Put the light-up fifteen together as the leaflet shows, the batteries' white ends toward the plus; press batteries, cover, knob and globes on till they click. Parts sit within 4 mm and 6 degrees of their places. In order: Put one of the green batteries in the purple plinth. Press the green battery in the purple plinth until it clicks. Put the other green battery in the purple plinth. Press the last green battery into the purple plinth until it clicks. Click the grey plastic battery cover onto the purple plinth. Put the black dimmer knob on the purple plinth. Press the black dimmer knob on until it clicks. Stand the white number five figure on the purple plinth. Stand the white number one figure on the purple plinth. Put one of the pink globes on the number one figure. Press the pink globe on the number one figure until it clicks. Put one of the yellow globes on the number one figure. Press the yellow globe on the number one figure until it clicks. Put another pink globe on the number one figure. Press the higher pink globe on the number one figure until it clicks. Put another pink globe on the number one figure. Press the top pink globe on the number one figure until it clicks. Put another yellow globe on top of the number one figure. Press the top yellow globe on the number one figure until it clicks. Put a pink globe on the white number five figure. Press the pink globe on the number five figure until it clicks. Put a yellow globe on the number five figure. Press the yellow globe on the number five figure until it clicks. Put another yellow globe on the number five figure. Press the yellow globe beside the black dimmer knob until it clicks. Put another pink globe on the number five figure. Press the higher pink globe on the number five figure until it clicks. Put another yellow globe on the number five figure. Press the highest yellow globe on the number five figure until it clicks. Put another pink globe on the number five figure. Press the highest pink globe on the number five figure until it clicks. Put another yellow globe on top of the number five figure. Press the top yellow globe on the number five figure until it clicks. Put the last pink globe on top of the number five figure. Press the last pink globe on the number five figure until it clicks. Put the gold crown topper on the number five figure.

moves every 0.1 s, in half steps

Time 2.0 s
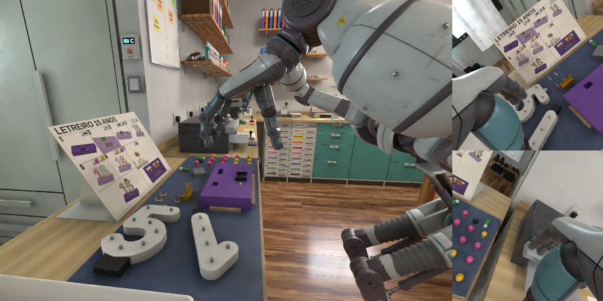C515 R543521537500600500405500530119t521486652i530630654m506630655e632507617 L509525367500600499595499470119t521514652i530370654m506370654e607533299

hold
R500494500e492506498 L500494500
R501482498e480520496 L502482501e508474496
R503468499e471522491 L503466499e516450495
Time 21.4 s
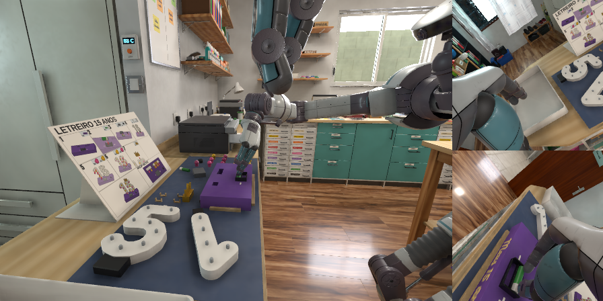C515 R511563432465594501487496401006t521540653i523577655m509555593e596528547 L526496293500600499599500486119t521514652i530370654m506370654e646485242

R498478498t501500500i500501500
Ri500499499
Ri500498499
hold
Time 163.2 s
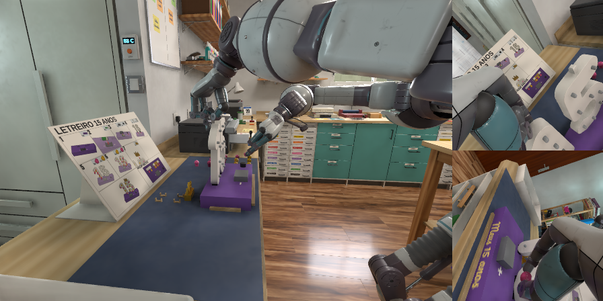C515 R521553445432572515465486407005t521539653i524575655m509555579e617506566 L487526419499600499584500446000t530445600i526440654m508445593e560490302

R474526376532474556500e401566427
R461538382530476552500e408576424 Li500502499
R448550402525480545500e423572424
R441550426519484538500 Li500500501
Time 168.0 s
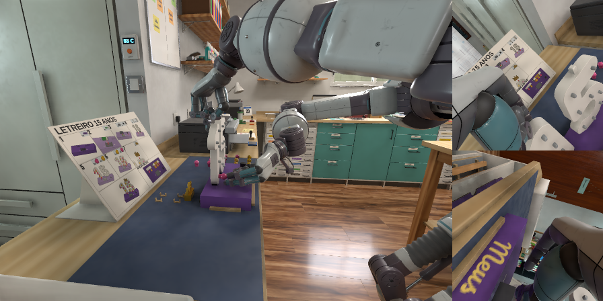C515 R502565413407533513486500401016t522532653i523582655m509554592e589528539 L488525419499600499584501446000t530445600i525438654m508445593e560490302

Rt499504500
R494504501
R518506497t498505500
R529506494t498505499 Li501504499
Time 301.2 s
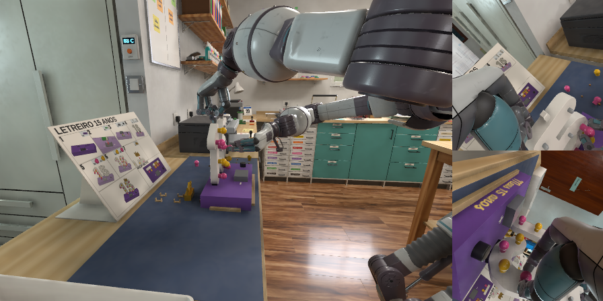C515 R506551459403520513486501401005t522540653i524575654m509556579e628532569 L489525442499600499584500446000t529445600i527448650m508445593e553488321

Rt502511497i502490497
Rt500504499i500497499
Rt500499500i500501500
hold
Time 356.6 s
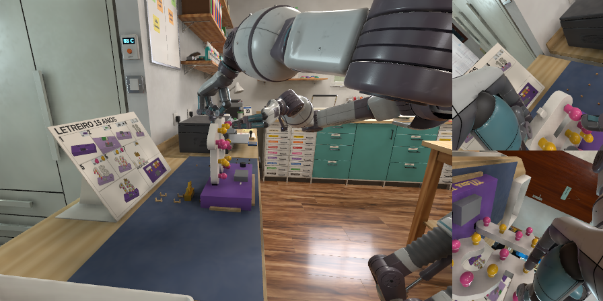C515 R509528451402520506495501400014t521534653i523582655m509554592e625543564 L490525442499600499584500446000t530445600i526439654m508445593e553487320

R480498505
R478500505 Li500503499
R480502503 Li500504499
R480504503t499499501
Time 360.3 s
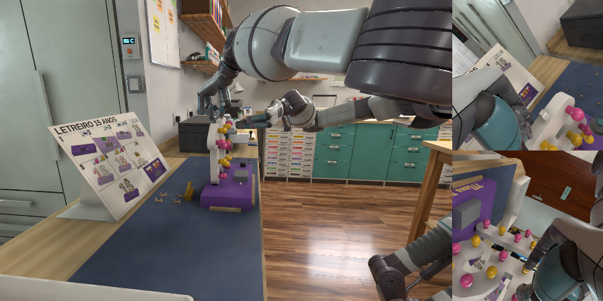C515 R513528451402520506494501400014t521534654i523582655m509554592e627543564 L490525442499600499584500446000t530445600i527444652m508445593e553487320

R507500503495504495500 L494500501
R520498509490510485500 L482500501i499499500
R533496520482518472500 L476486501i499500500
R541494533474528457500 L484456502i500499500
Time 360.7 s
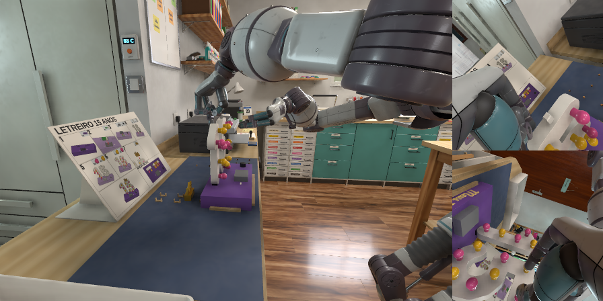C515 R517529453406531511487495401014t521534653i523582655m509554592e627543565 L487525442499600499584500446000t529446600i526441653m508445593e552487322

R543494544470536448500 L494432501
R538494555468538444500 L498424500e502460516
R527496565468538444500e504460516 L498438500i500499500e504464512
R516498583468538444500 L498468500
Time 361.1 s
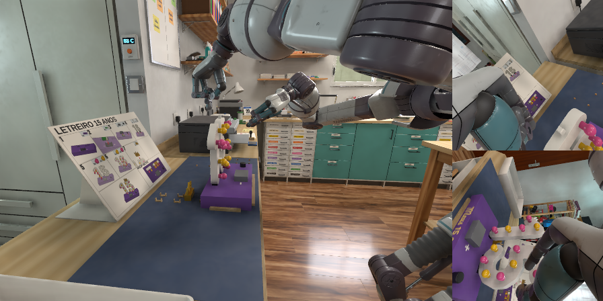C515 R526529464430568521457483411014t522534653i523582655m509554592e628537567 L486510442499600500584500446000t529446600i526441654m508445593e553481324

R506500598468538442500
R502504611466536442500
R496502618466536444500
R493504624468536446500
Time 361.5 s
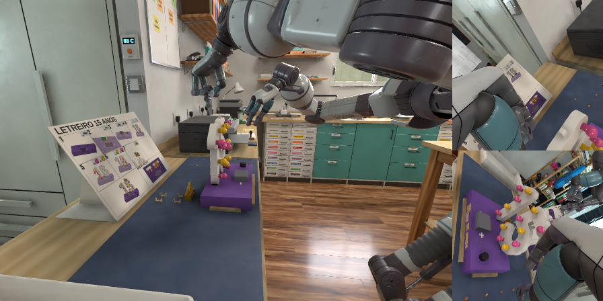C515 R529531487469594513429486431014t522534653i523582655m509554592e635530572 L486509442499600500584500446000t529446600i526441654m508445593e553480324

R492506614473532451500
R491506590479524463500 L500500500
R492504560489516477500
R496502527497508490500
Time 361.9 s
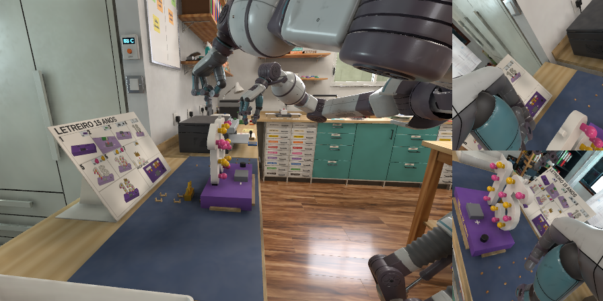C515 R529532506497600500416497446014t522534653i523582655m509554592e638528574 L486509442499600499584500446000t529446600i526441654m508445593e553480324

hold
hold
hold
hold
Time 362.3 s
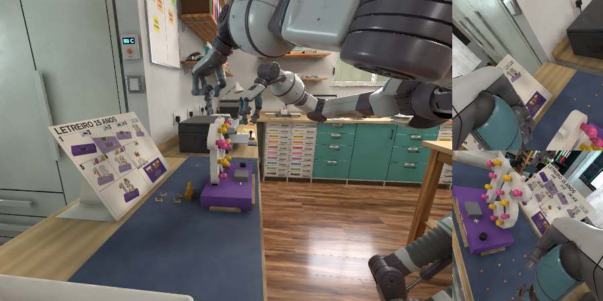C515 R529532507498600500415498447014t522534653i523582655m509554592e638528574 L486509442499600499584500446000t529446600i526441654m508445593e553480324

R498502500
hold
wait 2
Lt500499501i499496501
Lt499500515i497481504
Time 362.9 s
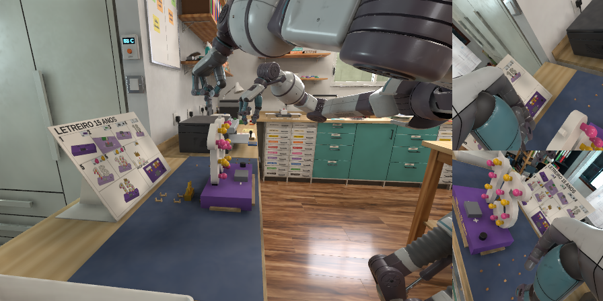C515 R528532507498600500415498447014t522534653i523582655m509554592e637528574 L486509442499600499584500446000t529446600i526440654m508445593e553480325

Lt497517543i496457505
Lt493550552i496443501
Lt493565536i498446496
Lt495552512i499467494
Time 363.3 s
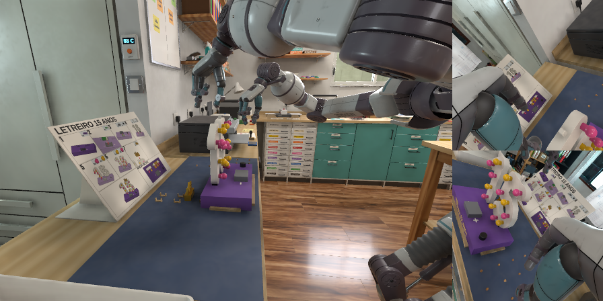C515 R528532507498600500415498447014t522534653i523582655m509554592e638528574 L486509442499600499584500446051t523487653i522386657m508445593e553480325

Li500484496
Lt500509498
hold
L497502496500506500500t500494501i500502501
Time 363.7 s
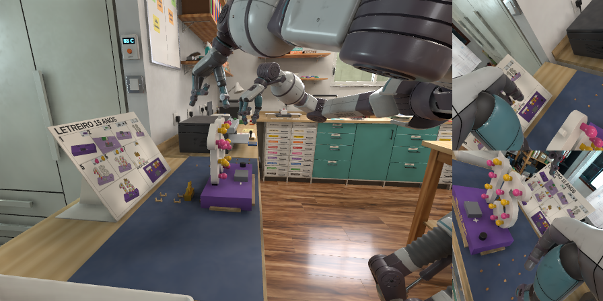C515 R528532507498600500415498447014t522534653i523582655m509554592e638528574 L486509442499600499584500446084t521512652i522371653m508445593e553480325

L492506489500520500500t500489501i500506502
L484512474500538498500t500487501i500510502
L473518455500554498500t500488500i500511501
L465524438500566500500t500489500i500511500
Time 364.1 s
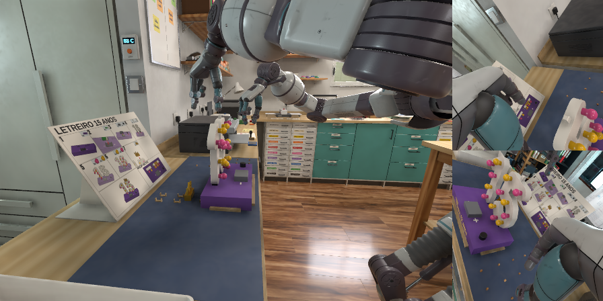C515 R529532507498600500415498447014t522534653i523582655m509554592e638528574 L483512437500600499567499426066t522499653i522381655m508445593e553486321

L460520433502570500500t500489500i500510499e498550484
Re500494502 L460514435502570498500t500493500i500510500e491552509
L461522437500572498500t500494500i500510500e484556533
L463538437500572498500i500505500
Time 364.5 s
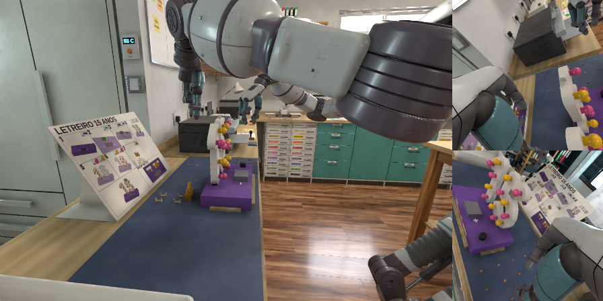C515 R528532507498600500415498447014t522534653i523582655m509554592e638527574 L475515423499600500521500402049t522489653i522394655m508445593e551497321

L473580451500556498500t500501500i500499500
L485610478500528498500t500496500i500504500m500500499
L495634497498510498500t500499500i500502500m500501500e503566495
L500636500498506500500t500496500i500504500m500500499e505562491
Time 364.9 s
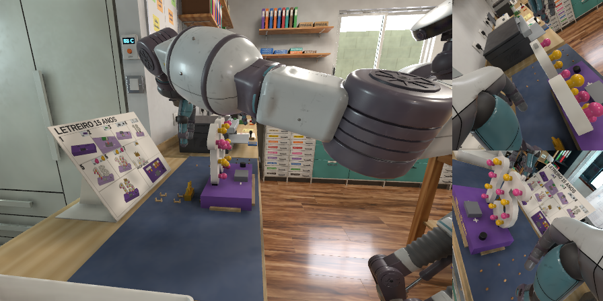C515 R528532507498600500415498447014t522534653i523582655m509554592e638527574 L471537417500600500495500400044t522486653i522398655m508445593e550510324

L500632500498504500500t500490499i501510499m500500497e507560493
L500630502498502500500t499500500i500499500m501500500e508562497
L500606502500502500500m500500501e508552499
L502574500t500506500i499494500e504536499
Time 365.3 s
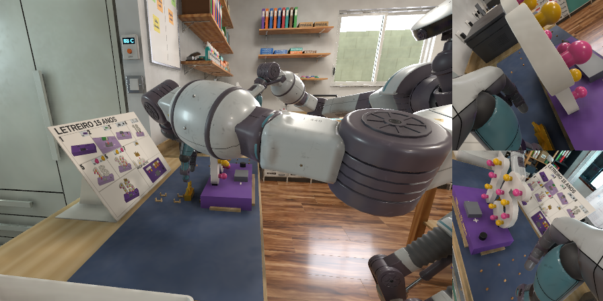C515 R528532507498600500415498447014t522534653i523582655m509554592e638527574 L471564417500600499492499400040t521483653i522400655m509446592e552523324

L500538500
L502514500
hold
L500500500
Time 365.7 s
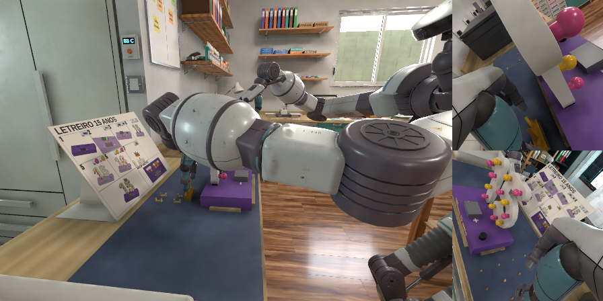C515 R528532507498600500415498447014t522534653i523582655m509554592e638527574 L471568417500600500492500400044t521486653i521398654m508445593e552525323

hold
L498510500500498500500
L496524499500496502500
L495532497498496502500
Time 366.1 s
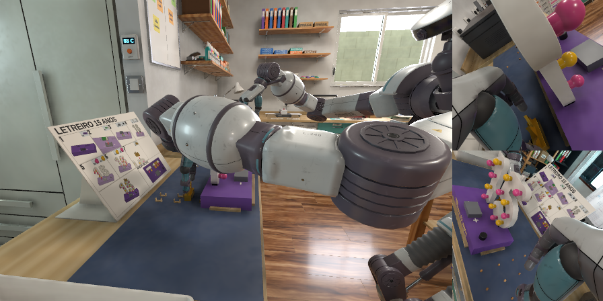C515 R528532507498600500415498447014t522534653i523582655m509554592e638527574 L471571417500600500493500400044t521486653i521398654m508445593e552526323

L497530496
L500528500500498502500
L500528502
L500520500500500500500
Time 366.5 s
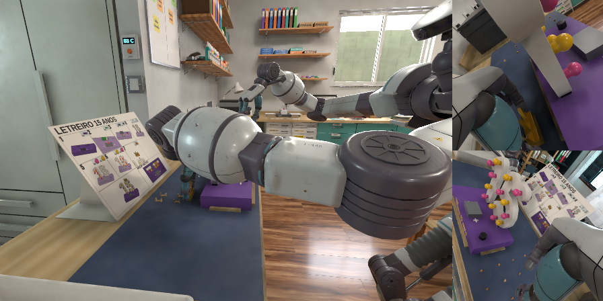C515 R528532507498600500415498447014t522534653i523582655m509554592e638527574 L470577417499600499495499400044t522486653i521398654m508445593e553530323

L500508500
hold
hold
Lt500498500i500501500
Lt500494500i500504500
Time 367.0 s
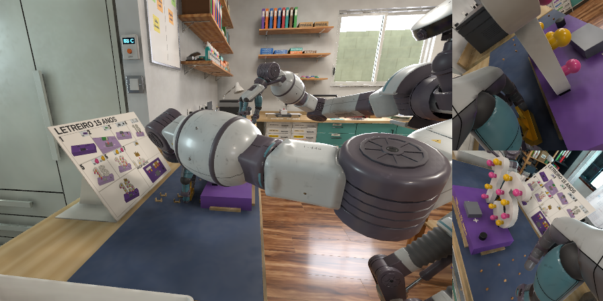C515 R528532507498600500415498447014t522534653i523582655m509554592e638527574 L470578417499600499495499400043t522486653i521398654m508445593e553530323

Lt500493500i500505500
Li500505500
Lt500496500i500505500
Lt500497500i500505500
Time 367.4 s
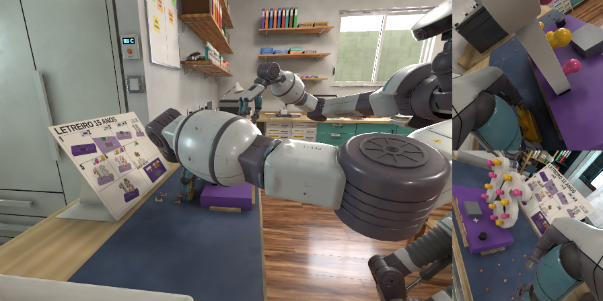C515 R528532507498600500415498447014t522534653i523582655m509554592e638527574 L470578417499600499495499400034t521479653i521404654m508445593e553530323

Lt500497500i500505500
Lt500499500i500502500
Lt501492499i501508499m500500497
Lt501486498i502514498m500501496
Lt501484498i502515498
L500492500t501483498i502517498m500500496
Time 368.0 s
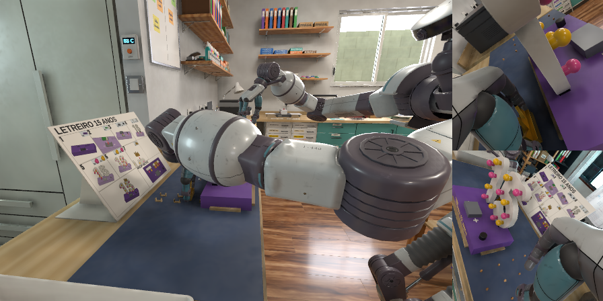C515 R528532507498600500415498447014t522534653i523582655m509554592e638527574 L470578417499600499495499400031t522478653i522407654m508446589e553530323

L500476500m501500496
L502448502i502517497m501500496e495468495
L503420504502502500500m500500496
L505392507
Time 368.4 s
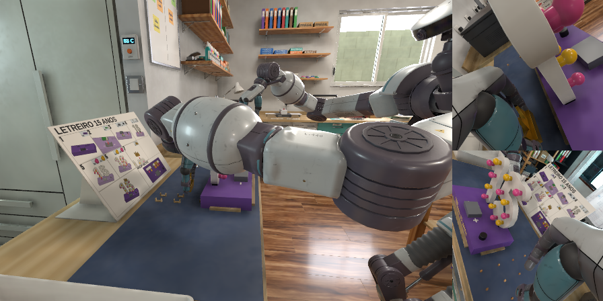C515 R528532507498600500415498447014t522534653i523582655m509554592e638527574 L471568417499600500494500400031t522478653i522407655m509446585e552525322

L510374511500502498500t501483497m500500496e491442507
L512362514e490432512
L512360514m500499497e490430516
L512362514e491428520
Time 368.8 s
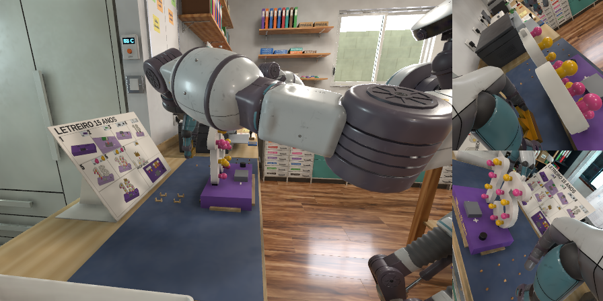C515 R528532507498600500415498447014t522534653i523582655m509554592e638527574 L473540420499600500493500400031t522478653i522407655m509446581e550512324

L512362514e490424526
L517368522500502498500m500499499e492430531
L525376533500504500500e495436535
L545410558500506500500e495452535
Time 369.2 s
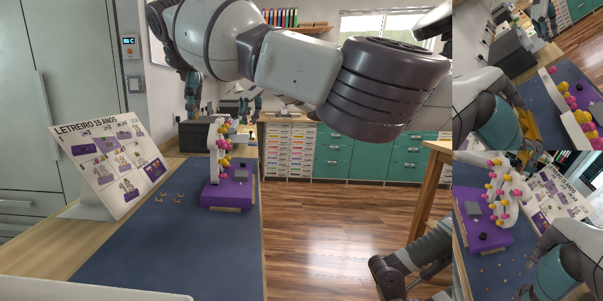C515 R528532506498600500415498447014t522534653i523582655m509554592e638527574 L477512424499600500492500400032t522478653i522407655m509444579e549497330

L569458589500506500500e494480531
L579504604500508498500e494504529
L577522604500508500500
L557532577
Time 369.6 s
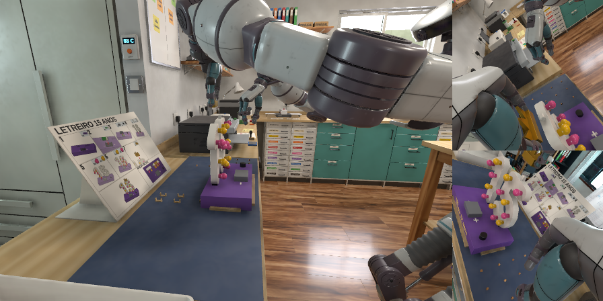C515 R528532507498600500415498447014t522534653i523582655m509554592e638527574 L492508445499600499487499401032t522478653i522407655m509444579e547495337

L530536538
L509528507502500498500
L500512498
hold
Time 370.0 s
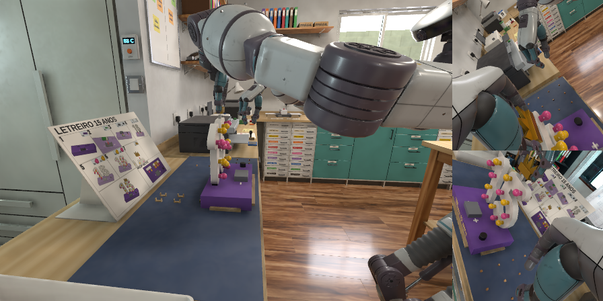C515 R528532506498600500415498447014t522534653i523582655m509554592e638527574 L496513449499600499486499401032t522478653i522407655m509444579e547498338

hold
hold
hold
L498504498
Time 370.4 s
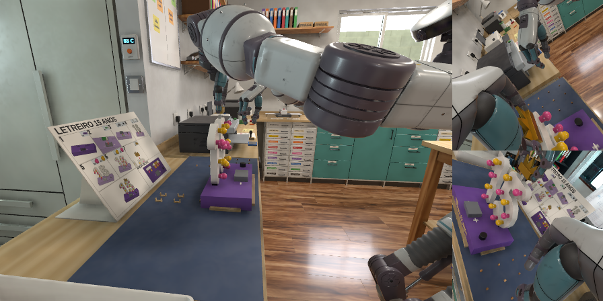C515 R528532507498600500415498447014t522534653i523582655m509554592e638527574 L496513450500600499486499401032t522478653i522407655m509444579e547498338

L495506497
L496512499
L500514500
L500510500
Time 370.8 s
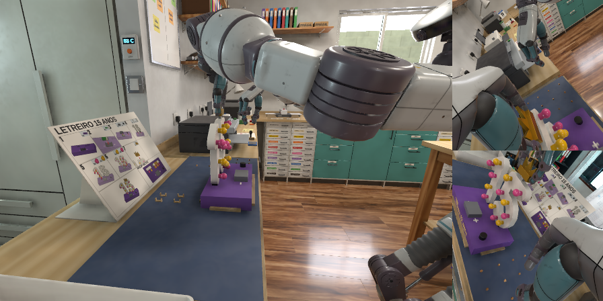C515 R528532507498600500415498447014t522534653i523582655m509554592e638527574 L495516449500600499486499401032t522478653i522407655m509444579e547500338

L500502500
hold
hold
L500510500
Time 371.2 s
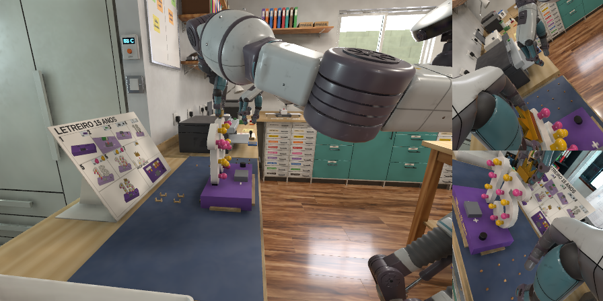C515 R528532507498600500415498447014t522534653i523582655m509554592e638527574 L495516449500600500486499401032t522478653i522407655m509444579e547500338

L500518500
hold
hold
hold
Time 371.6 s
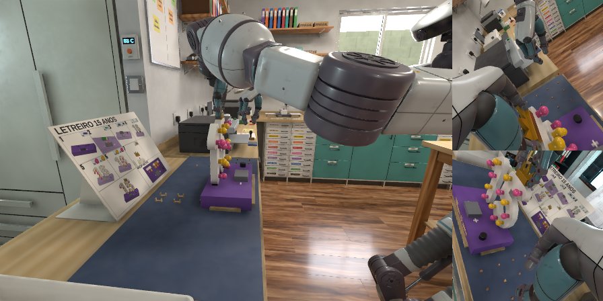C515 R528532507498600500415498447014t522534653i523582655m509554592e638527574 L495518449500600499486499401032t522478653i522407655m509444579e547501337

hold
L500502500
hold
L500502500
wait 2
Lt501492499i501508499
Lt501500500i500501500
Lt500501500i500499500
hold
Lt500501500i500499500
L500502500i500499500
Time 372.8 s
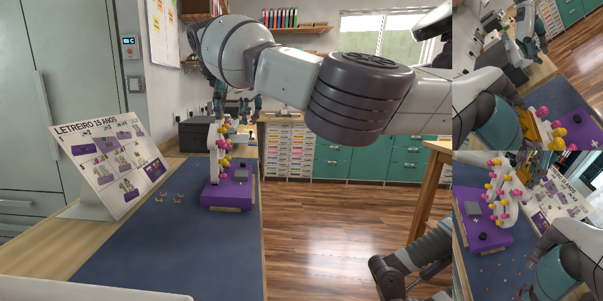C515 R528532507498600500415498447014t522534653i523582655m509554592e638527574 L495518449500600499486499401035t522480653i521405655m509444579e547502337

Lt500505500i500495500m500500501
Lt500508500i500492500m500501506
Lt500506500i500494500m500502509
Lm500502509
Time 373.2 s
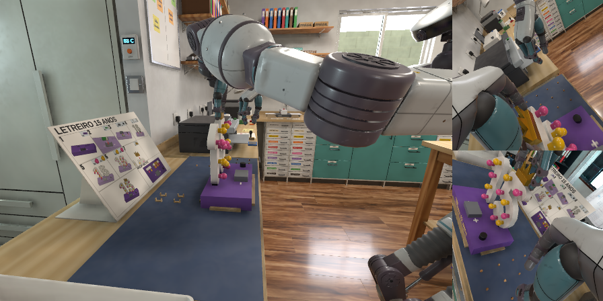C515 R528532507498600500415498447014t522534653i523582655m509554592e638527574 L495519449500600499486499401044t521486653i521398655m509445584e547502337

Lm500500507
Lm500500505
L500484500
L500456500m500500502e501468506
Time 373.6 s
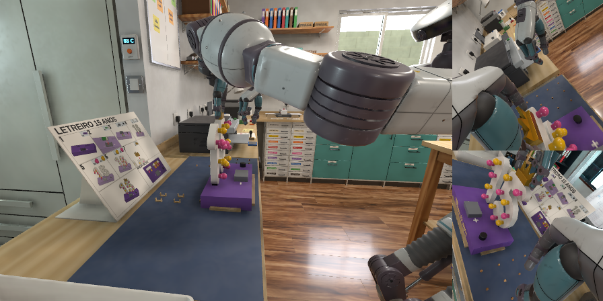C515 R528532507498600500415498447014t522534653i523582655m509554592e638527574 L495516449500600500486500401045t522487653i521398655m509446592e547501338

L500434500
L500428500
L500448502
L500474500
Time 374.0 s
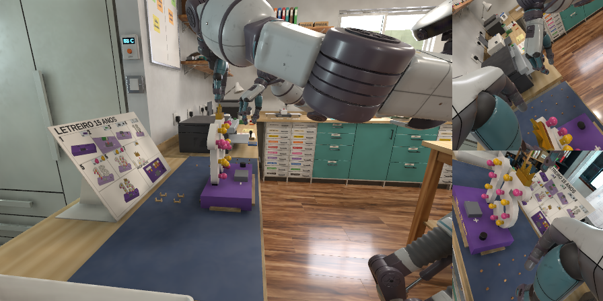C515 R529532507498600500415498447014t522534653i523582655m509554592e638527574 L496503450500600500486500401045t522487653i521398655m509446593e547493340

hold
hold
hold
hold
L500498502
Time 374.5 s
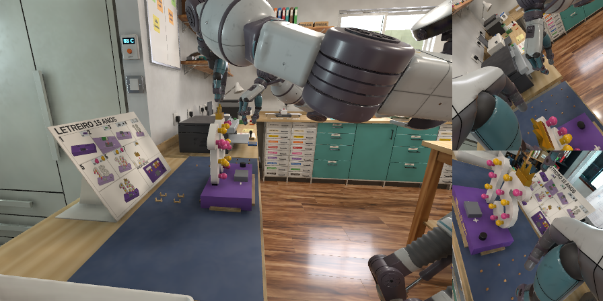C515 R528532507498600500415498447014t522534653i523582655m509554592e638527574 L495504449500600500486499401045t522487653i521398655m509446593e547493340

L500496502
hold
hold
hold
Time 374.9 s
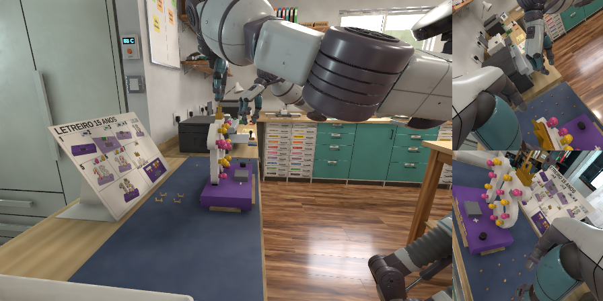C515 R528532507498600500415498447014t522534653i523582655m509554592e638527574 L495503449500600499486499401045t522487653i521398655m509446593e547493341

L516490482500492500500t500496500i500503500
L532478457500482500500t500495500i500505500e515492431
L547470421500470500500t500495500i500505500e525488393
L554472395502460500500t500496500i500505500e540488365
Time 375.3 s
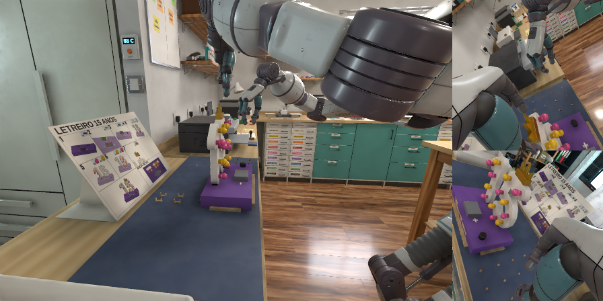C515 R528532507498600500415498447014t522534653i523582655m509554592e638527574 L503499438499600499503499400038t522482653i521402655m509446593e550491328

L550486380502456500500t499496500i500505500
L537496376502456498500
L523498374500462498500t500501500i500501500
L514502371500466498500t501496499i501505499m500500499e565504388
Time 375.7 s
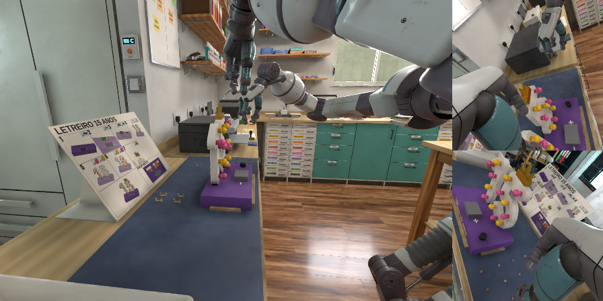C515 R528532507498600500415498447014t522534653i523582655m509554592e638527574 L510498411499600500533500405034t521480653i521406655m509446593e562492299

L510506369500470498500t501500500i500501500m500500501e570502395
L506512370500472498500t500498500i500502500m500499500e571510403
L503532376500474500500t500493499i501507499m500500498e572524411
L500556385500474500500t500499500i500499500m500499500e575530417
